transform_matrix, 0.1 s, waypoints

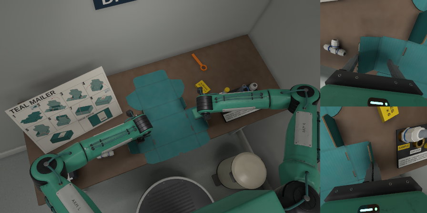R 500 -260 59, 0 -25 -97, -1 -97 25, 2. L 504 112 50, -1 18 -98, -1 -98 -18, 87. Base. Camera 270 161 1163, 30 -19 -94, -36 -93 8
right matrix: 1.000 -0.009 0.004 0.500 -0.008 -0.968 -0.252 -0.260 0.007 0.252 -0.968 0.059; gripper: 0.002
left matrix: 1.000 -0.008 -0.005 0.504 -0.007 -0.984 0.177 0.112 -0.007 -0.177 -0.984 0.050; gripper: 0.087
base: 0.000 0.000 0.000

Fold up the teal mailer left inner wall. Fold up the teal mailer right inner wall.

right matrix: 1.000 -0.007 0.002 0.500 -0.006 -0.970 -0.244 -0.259 0.003 0.244 -0.970 0.056; gripper: 0.000
left matrix: 1.000 -0.009 -0.005 0.503 -0.008 -0.982 0.186 0.090 -0.006 -0.186 -0.982 0.060; gripper: 0.068
base: 0.000 0.001 0.001
